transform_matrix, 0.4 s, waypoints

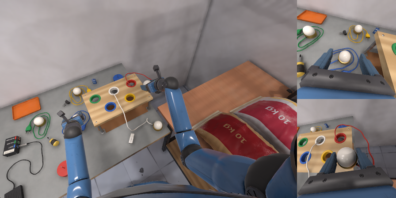R 665 -82 1070, 63 41 -66, 50 -86 -5, 61. L 573 378 956, 75 34 -57, 42 -91 0, 82. Base. Head -8 55. Camera 101 -10 1733, 57 -8 -82, -14 -99 0
right matrix: 0.593 0.503 0.628 0.665 0.299 -0.862 0.409 -0.082 0.747 -0.055 -0.662 1.070; gripper: 0.061
left matrix: 0.513 0.417 0.750 0.573 0.239 -0.909 0.342 0.378 0.825 0.004 -0.566 0.956; gripper: 0.082
base: 0.000 0.000 0.000
head: -0.139 0.959

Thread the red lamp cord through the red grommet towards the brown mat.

right matrix: 0.562 0.522 0.642 0.646 0.336 -0.853 0.399 -0.050 0.756 -0.009 -0.655 1.061; gripper: 0.051
left matrix: 0.513 0.417 0.750 0.574 0.239 -0.909 0.341 0.378 0.824 0.004 -0.566 0.956
head: -0.139 0.958
